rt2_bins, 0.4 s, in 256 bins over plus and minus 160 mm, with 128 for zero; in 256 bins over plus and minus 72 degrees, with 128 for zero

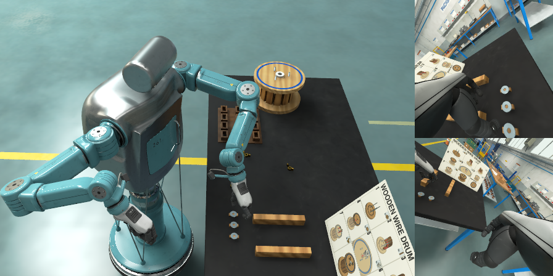R 364 -416 1105, 0 1 -100, 100 -1 0, 26, tips 16 18 124, 15 75 125, 6 43 74. L 525 -58 929, 0 0 -100, -88 47 0, 36, tips 16 -8 121, 16 -75 108, 6 -43 74. Base. Camera 844 -887 2157, -36 63 -69, 86 51 2

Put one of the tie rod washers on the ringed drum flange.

0 128 128 128 128 128 128 188 128 128 128 128 128 128 128 128 128 122 115 88 128 128 133 180 127 125 126 129 131 128 129 128 127 128 128 128
